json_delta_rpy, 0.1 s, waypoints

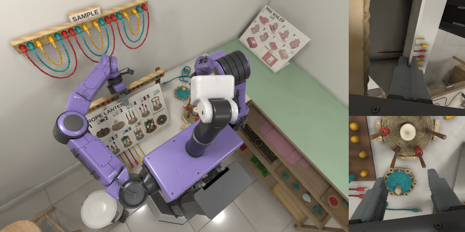R 344 -310 213, 0 0 -100, -15 99 0, 61. L 466 68 257, -46 1 -89, -89 2 46, 3. Base. Camera -25 215 1096, 31 -33 -89, -59 -80 9

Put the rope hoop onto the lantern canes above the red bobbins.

{"right": {"position": {"x": 0.3, "y": 0.4, "z": 0.0}, "rotation": {"roll": -0.3, "pitch": -0.2, "yaw": 0.3}}, "left": {"position": {"x": -0.5, "y": 0.8, "z": 3.9}, "rotation": {"roll": -0.2, "pitch": -0.8, "yaw": -0.1}, "grip": 0.00}, "base": {"forward": 0.1, "left": 0.0, "turn_left": 0.0}}
